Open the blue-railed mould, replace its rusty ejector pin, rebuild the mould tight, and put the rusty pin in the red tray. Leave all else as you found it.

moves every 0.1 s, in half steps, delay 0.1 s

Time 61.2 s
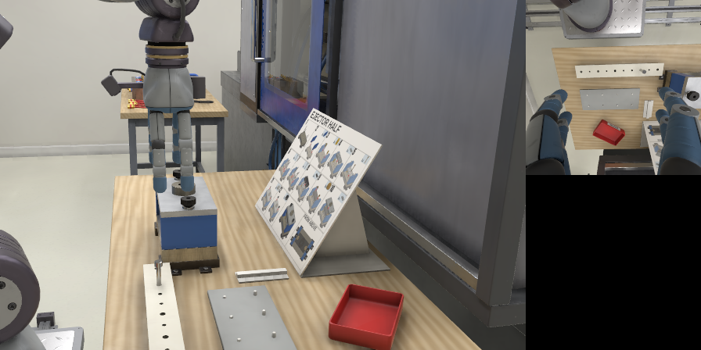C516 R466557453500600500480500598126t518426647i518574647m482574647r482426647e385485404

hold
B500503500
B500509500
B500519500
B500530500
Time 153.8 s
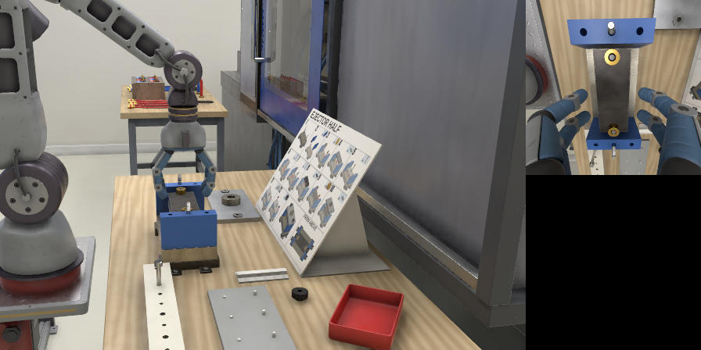C516 R460594539499600500598501521071t519456646i518544646m482544646r482456646e382481524

R500532500
R500518500
R500506500
hold
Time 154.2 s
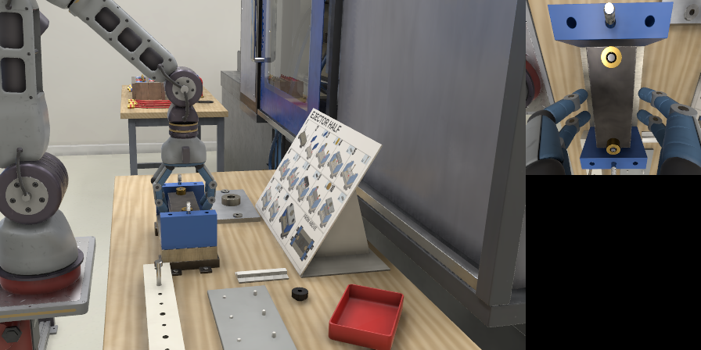C516 R460601539499600500598501521071t519456646i518544646m482544646r482456646e387481524

hold
Rt500504500i500496500m500496500r500504500
R497498500t500505500i500495500m500495500r500505500
Rt500505500i500495500m500495500r500505500
Rt500505500i500495500m500495500r500505500
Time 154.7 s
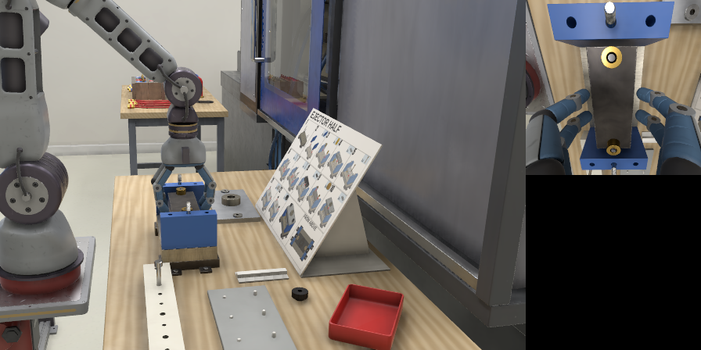C516 R460601539499600500598501521064t519460646i518540646m482541646r482459646e386481524

Rt500505500i500495500m500495500r500505500
Rt500505500i500495500m500495500r500505500
Rt500505500i500495500m500495500r500505500
Rt500500501i500499500m500500501r500500501
Rt500511498i500484497m500484497r500515497
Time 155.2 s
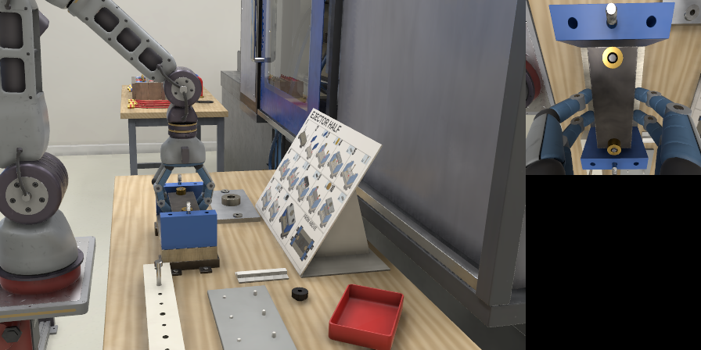C516 R460601539499600500598501521054t519465647i518536646m482535647r482465647e386481524

Rt500522494i500468491m500469491r500531491
Rt500530490i500458484m500458484r500542484
Rt500529490
R500492500
R500482500
R500472500
R500466500
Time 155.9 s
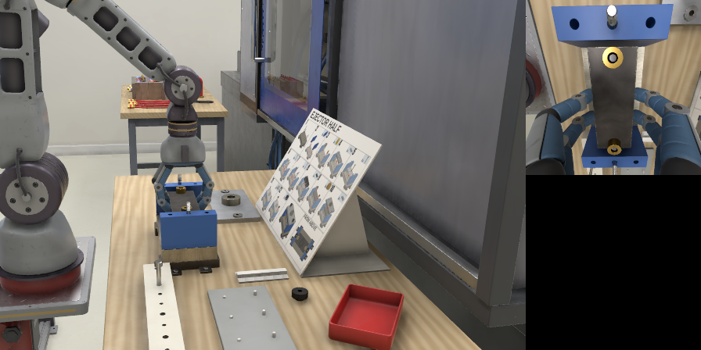C516 R460600539499600500598501521051t519467646i518534646m482534646r482467646e385481524

R500458500
R498458499
R500460500
R500468500
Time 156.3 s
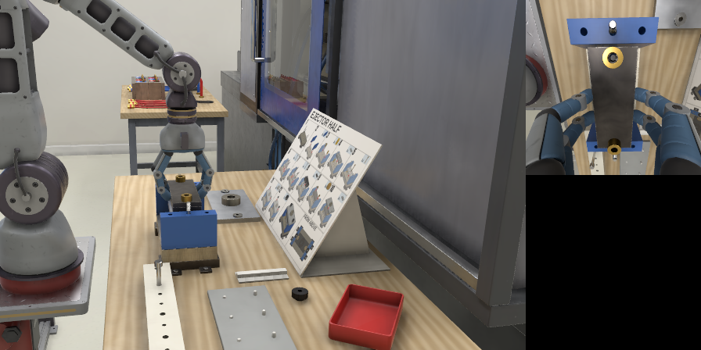C516 R460593539499600500598501521051t519467646i518534646m482534646r482467646e381481523

R500476500
hold
hold
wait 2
R511466502
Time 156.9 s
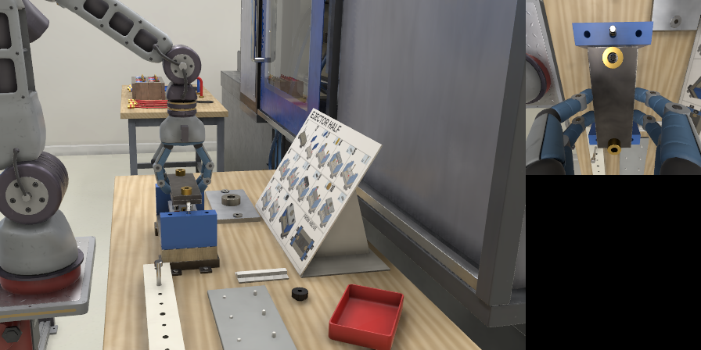C516 R460590539499600500598501521051t519467646i518534646m482534646r482467646e379481523

R526442507
R556446512
R581474517
R596492520
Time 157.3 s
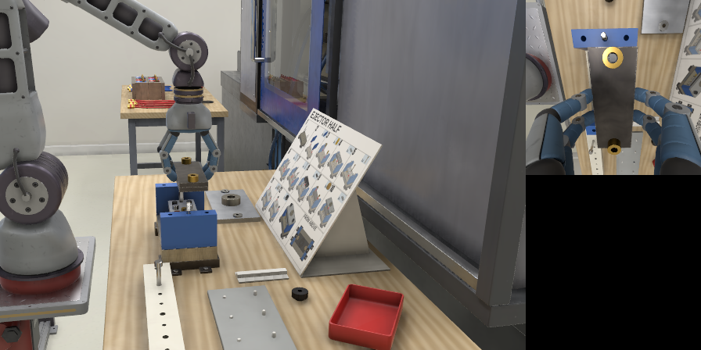C516 R465583540499600500598501521051t519467646i518534646m482534646r482466646e381481523

R597494523
R597498523
R591506521
R569534515
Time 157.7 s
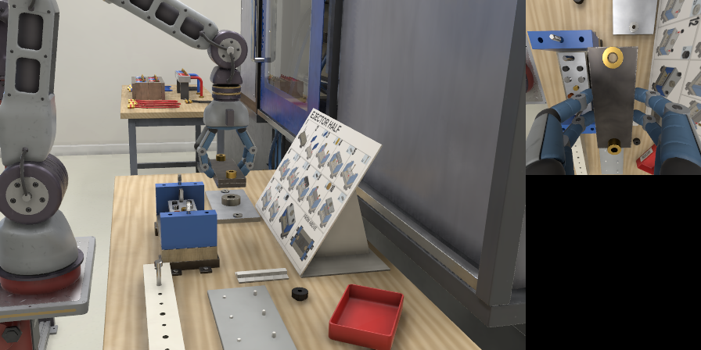C516 R485583544499600500598501521051t519467646i518534646m482534646r482467646e400482527

R545564510
R520586504
R507592501
R498596499
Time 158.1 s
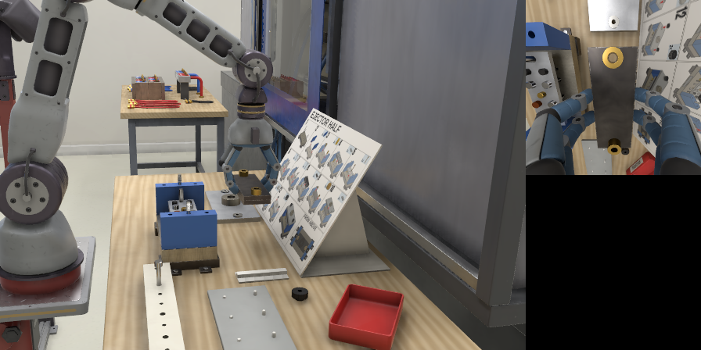C516 R495595547499600500598501521051t519467646i518534646m482534646r482467646e415485530

R498594499
R498580499
R500564500
R500542500
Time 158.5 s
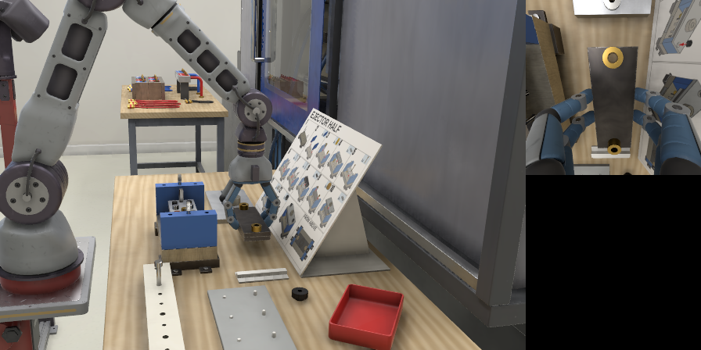C516 R495614546499600500598501521051t519467646i518534646m482534646r482467646e426489532

R499526502
R500514500
R500510500
R500504500
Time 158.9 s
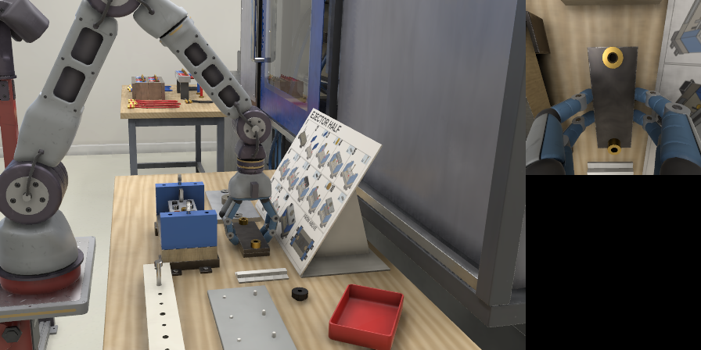C516 R495622547499600500598501521051t519467646i518534646m482534646r482466646e431491533

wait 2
R500510500t500515497i500478495m500478495r500521495
Rt500500501i500499500m500499500r500501500
Rt500499500i500501500m500501500r500500501
Rr500500501
Rt500500499r500501500
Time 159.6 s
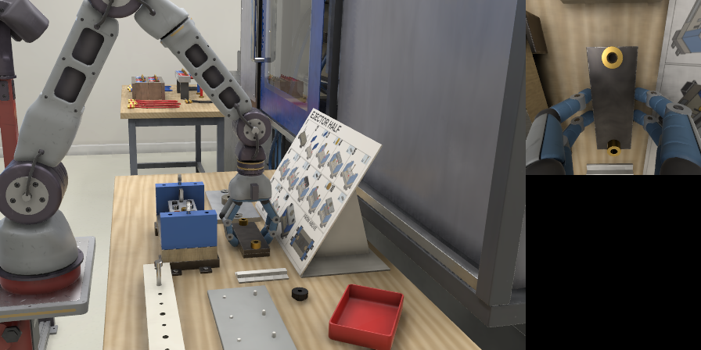C516 R495623547500600500598500521055t519464647i518536646m482536646r482464647e431491533

R498498499i500501500m500501500r500500499
R498468499t500496500i500504500m500504500r500496500
R498432499t500491500i500509500m500509500r500491500
R497404500r500492500
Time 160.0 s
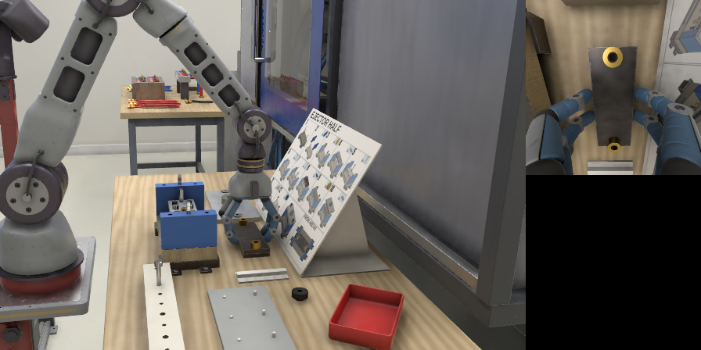C516 R495619546499600500598501521060t519462646i518538646m482538646r482462646e430491533

R497396500t500495500i500505500m500505500r500495500
R497392500i500501500
R493392499
R477400493
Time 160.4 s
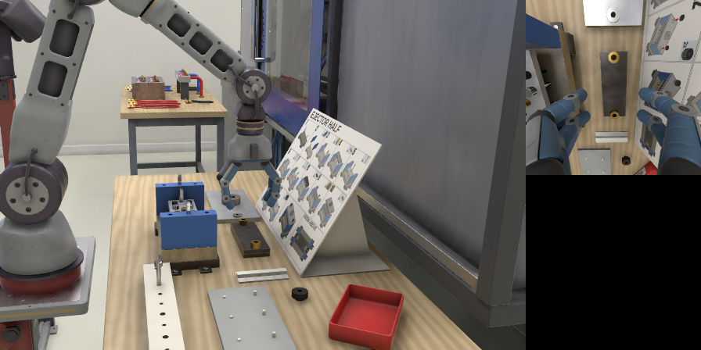C516 R495598546500600500598500521073t519456646i518544646m482544646r482456646e417486531

R457414489
R429446484
R408478481
R396496476
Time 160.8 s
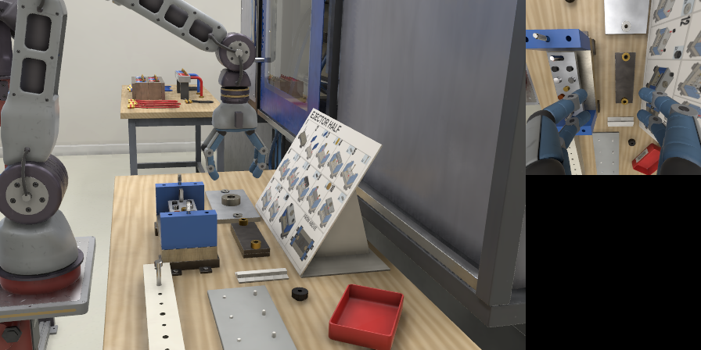C516 R484583544500600500598500521073t519456646i518544646m482544646r482456646e402482527

R396502476
R405506478
R419510483
R451508489
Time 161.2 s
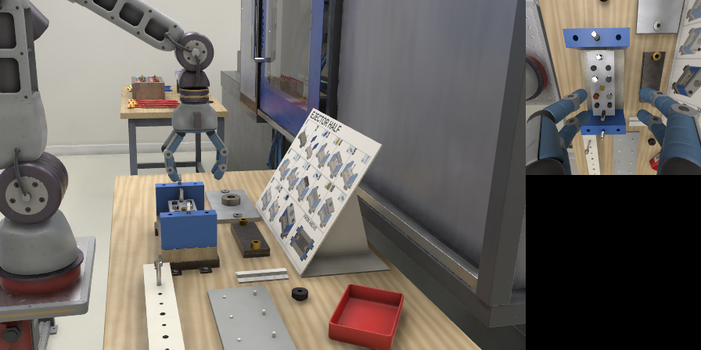C516 R465584539500600500598500521073t519456646i518544646m482544646r482456646e382481524

R480502496
hold
R500500500
hold
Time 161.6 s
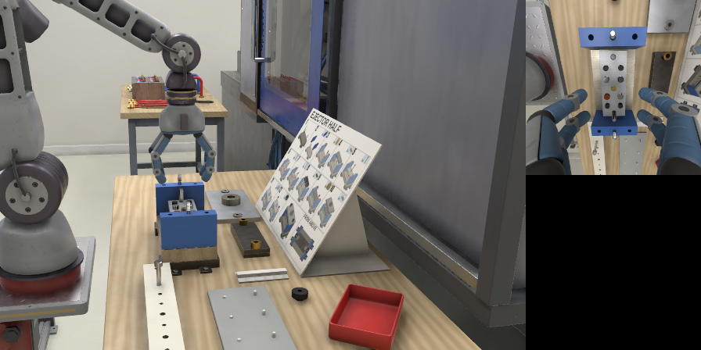C516 R460584538500600500598500521073t519456646i518544646m482544646r482456646e376482522

hold
R497500495500514500500t500502500i500498500m500498500r500502500
R494502489500528500500t500506500i500494500m500495500r500505500
R492504488500536500500t500509500i500491500m500491500r500509500
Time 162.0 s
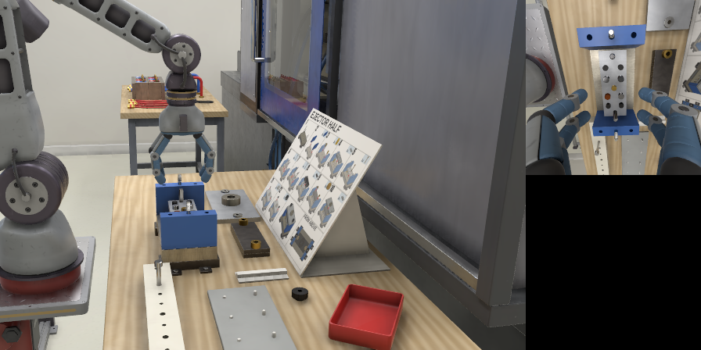C516 R460585538499600500599501515071t519456646i518544646m482544646r482457646e376482522

R492504488500536500500t500511500i500489500m500489500r500511500
R492504488500536500500t500511500i500489500m500488500r500512500
R492504485500536500500t500511500i500488500m500488500r500512500
R493504486500536500500t500511500i500488500m500488500r500512500
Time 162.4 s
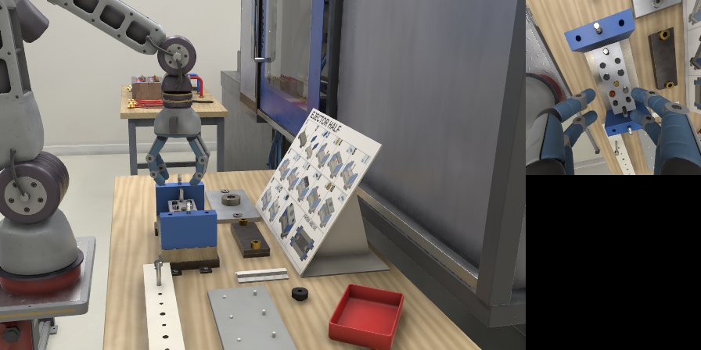C516 R458585535499600500600501490046t519469646i518532646m482531646r482469647e374482523

R492502488500536500500t500505500i500495500m500496500r500504500
R492504488500534500500t500507498i500489497m500489497r500511497
R491504486500534500500t500500501i500499500m500499500r500501500
R492504488500534500500t500503501i500497501m500497501r500504501
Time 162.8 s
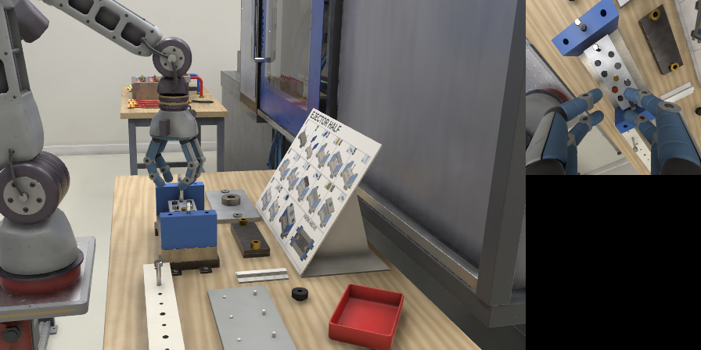C516 R456586533499600500594501466026t519479645i518521645m482521645r482479645e372482523

R492502488500536500500t500506499i500491498m500491498r500509498
R493504486500536500500t500519492i500474489m500474489r500526489
R492506488500534500500t500501500i500500501m500500501r500499500
R495518490500522500500t500495502r500492503
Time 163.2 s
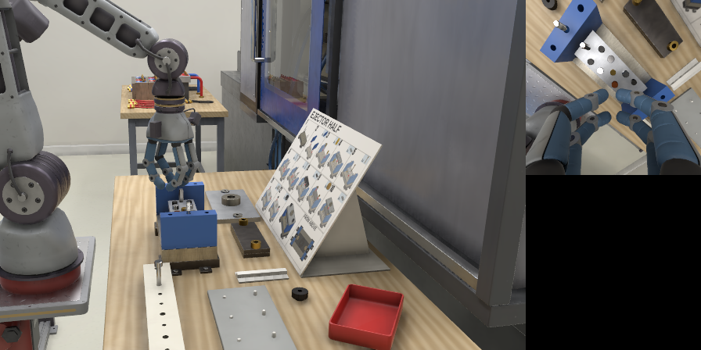C516 R455587530499600501583501444000t519490642i518506641m482507641r482493641e370482523

R498528496i500514506
R500534500
R499530502m500502500
R500518500i500501500
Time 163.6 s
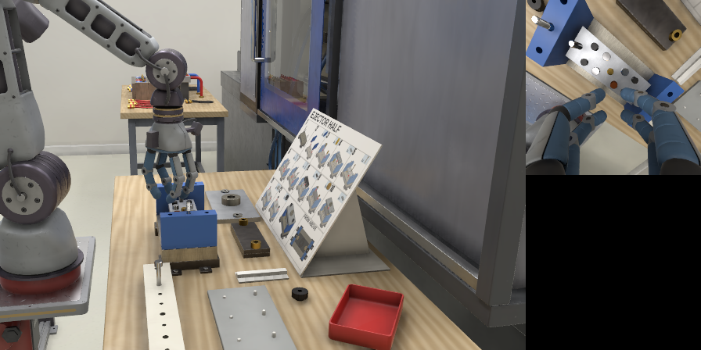C516 R454592529499600501579501438021t519481646i518519647m482519647r482482646e372482524

hold
hold
hold
R500520500
R503538500
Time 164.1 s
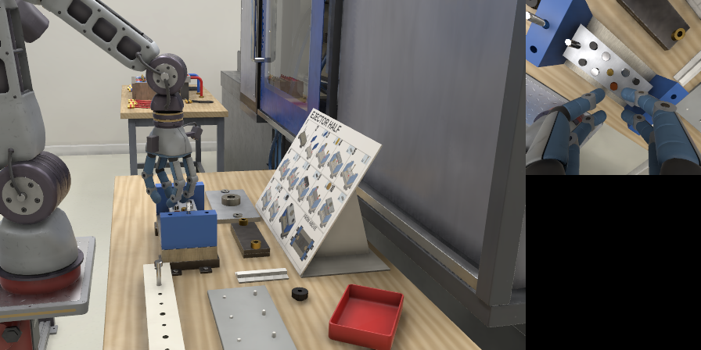C516 R454594529500600501579501439022t519481646i518519647m482519647r482481646e374482524

R503542500
R500530500
R500516500
R500506500
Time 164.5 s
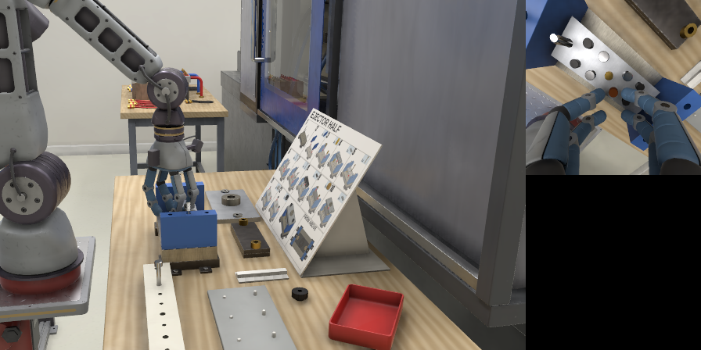C516 R454601529499600500579501439022t519481646i518519647m482519647r482481646e379481524

hold
hold
R500502500t500502500i500496500m500497500r500503500
Rt500504500i500494500m500495500r500504500
hold
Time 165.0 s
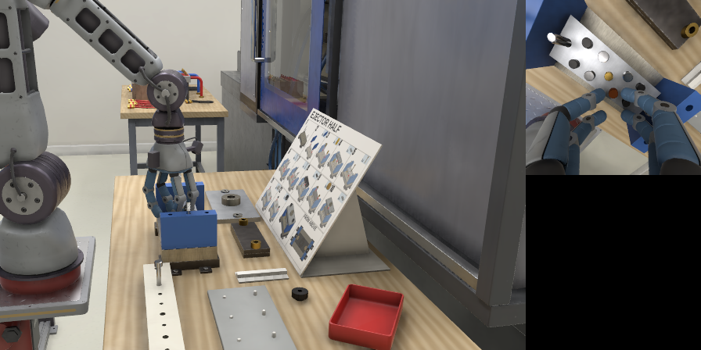C516 R455602529500600501579501439020t519482646i518518647m482518647r482482646e379481524

Rt500504501i500494500m500495500r500504501
Rt500504501i500494500m500495500r500504501
Rt500504500i500497500m500495500r500505500
Rt500500499i500500499m500495500r500506499
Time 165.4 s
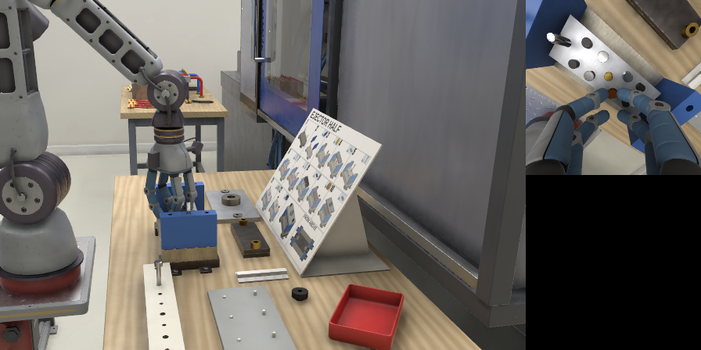C516 R455602529500600501579501439011t519486647i518513648m482512647r482487647e380481524

R499502502m500495500r500506499
Rm500495500r500505500
R500504500m500495500r500504500
Rt500502500i500495499m500497499r500502499
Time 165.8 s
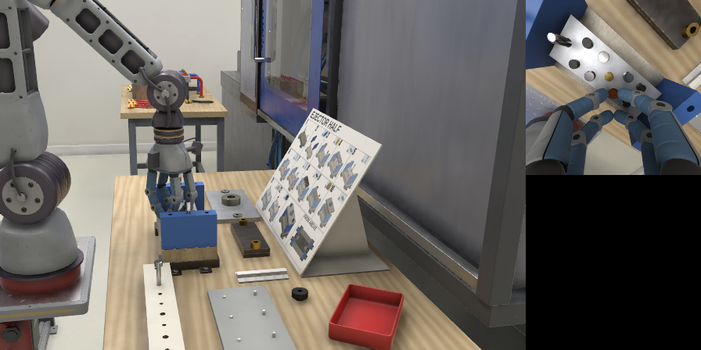C516 R454602529500600501579501439012t519486646i518514647m482507647r482493647e380481524

R498506499t500503499i500494498m500496497r500504497
Rt500504499m500495497
R499504502499500502500r500504498
R500498500i500495499
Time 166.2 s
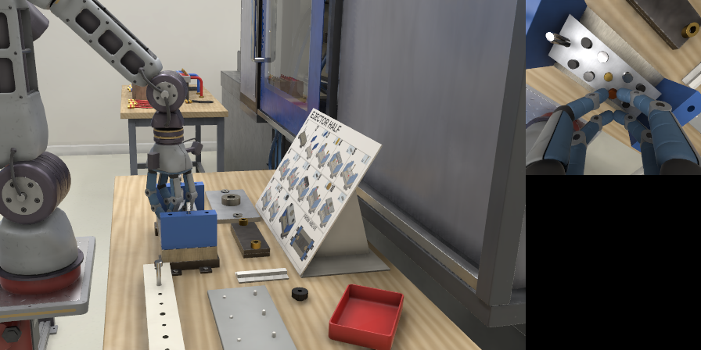C516 R454602529500600501579500439010t519486646i518513646m482506646r482493646e380481524

R500492500
R498484499
R500480500
R500472500i500495498
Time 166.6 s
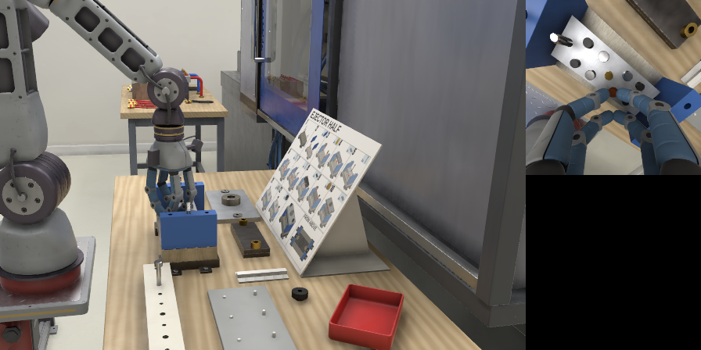C516 R454600529499600500579501439006t519489646i518510646m482506646r482493646e379481524

R500466500t500501500
R499460502t500499501i500502501m500500501r500500501
R500460500t500502501i500499502m500498501r500503501
R500460500t500503501
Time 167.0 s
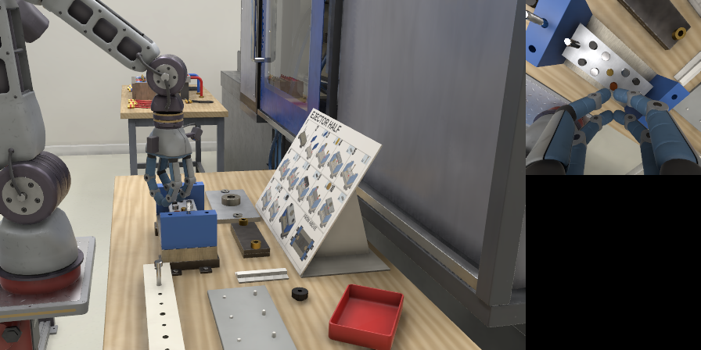C516 R454593529499600500579500439003t519489646i518508645m482507647r482492646e374482524

R500458500t500504501i500496501
R500458500t500505500i500496500
R500464500t500503499i500495498m500493497r500507497
Rt500504498i500493497m500492496r500508497
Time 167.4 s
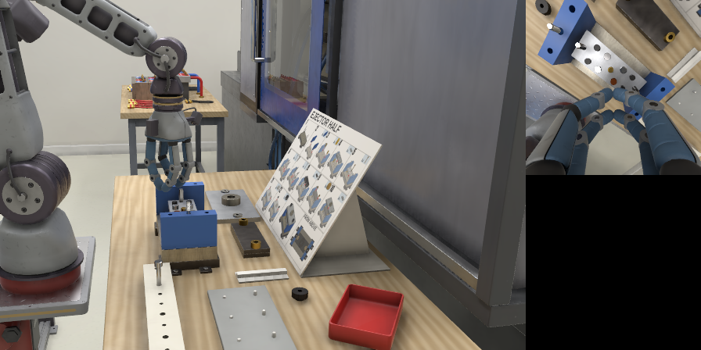C516 R454585529499600500579500439000t519493647i518507647m482507648r482493648e369482523

hold
hold
R500508500m500493497r500507497
R500516500t500499499i500500499m500499498r500501498
